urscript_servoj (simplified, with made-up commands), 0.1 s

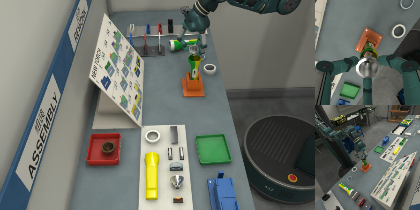R joints -50 36 76 -10 -74 -165, 449 415 209, 0 1 -100, -82 -57 0, 45, tips 0 -29 152, 28 16 152, -27 16 152. Torso joints 790. Base. Camera -25 1256 878, 44 -55 -72, -80 -60 -3
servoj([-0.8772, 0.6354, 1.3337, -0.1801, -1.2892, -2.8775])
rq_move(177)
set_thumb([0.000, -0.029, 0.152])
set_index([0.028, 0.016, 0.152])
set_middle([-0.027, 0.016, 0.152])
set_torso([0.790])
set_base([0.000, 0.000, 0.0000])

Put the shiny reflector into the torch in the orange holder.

servoj([-0.8773, 0.6161, 1.3030, -0.1832, -1.2406, -2.8678])
rq_move(202)
set_thumb([0.000, -0.025, 0.151])
set_index([0.021, 0.012, 0.150])
set_middle([-0.020, 0.012, 0.150])
